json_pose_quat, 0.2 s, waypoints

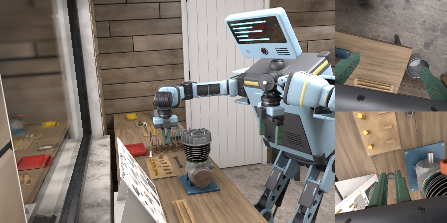R 561 -273 198, -1 0 -100, -94 34 1, 14. L 389 205 302, 0 -1 -100, 34 94 -1, 110. Base. Camera 1253 959 672, -49 -84 -23, -86 51 -6
{"right": {"position": [0.561, -0.273, 0.198], "rotation": [0.005, 0.573, -0.820, -0.001], "gripper": 0.014}, "left": {"position": [0.389, 0.205, 0.302], "rotation": [0.001, -0.171, -0.985, 0.006], "gripper": 0.110}, "base": [0.000, 0.000, 0.000]}

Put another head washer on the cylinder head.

{"right": {"position": [0.566, -0.236, 0.246], "rotation": [0.004, 0.573, -0.820, -0.002], "gripper": 0.000}}
